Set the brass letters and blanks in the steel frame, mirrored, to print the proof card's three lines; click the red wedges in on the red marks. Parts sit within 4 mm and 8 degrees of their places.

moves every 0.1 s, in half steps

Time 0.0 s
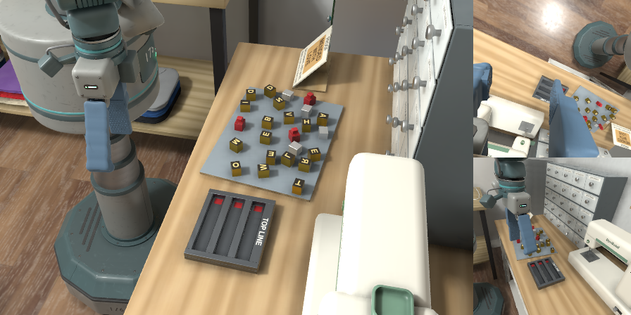C544 R450633402500600501508499600090e425510473

R498498503500500500460
R504498505500504500460
R512498511500508500460
R531498521500516500500
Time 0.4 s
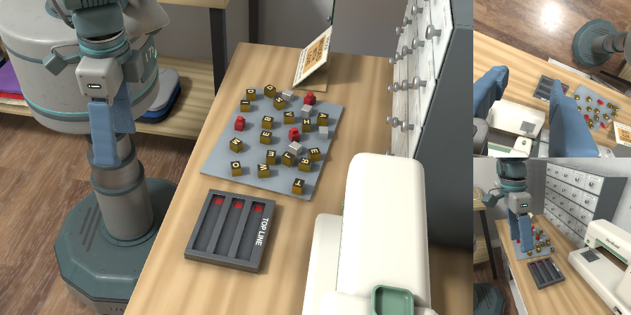C544 R452634403499600501512499599058e425510473

R552498533498528499460
R573500545498540499478
R589500554499548497500
R597502559501552498500
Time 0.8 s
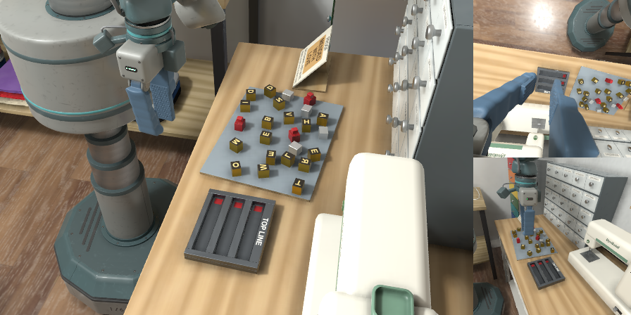C544 R468634413500600500541500591028e431509477

R601500562501552498500
R593500556501548498500
R578500549499542497500
R557500537499532497500
